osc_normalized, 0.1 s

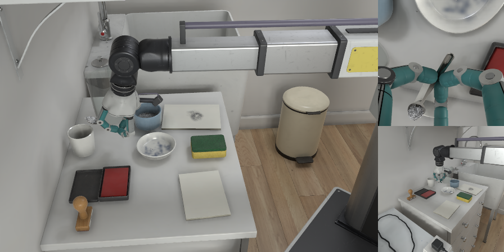R 575 -613 75, 3 -23 -97, 93 35 -6, 4, tips 0 -14 132, 5 4 132, -8 5 132. Camera 1058 67 699, -60 -53 -60, -66 75 -1

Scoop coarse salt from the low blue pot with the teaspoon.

[0.074, -0.003, 0.001, 0.000, 0.000, -0.087, 1.00, 0.000, 0.000, 0.000, 0.000, 0.000, 0.000, 0.000, 0.000, 0.000]
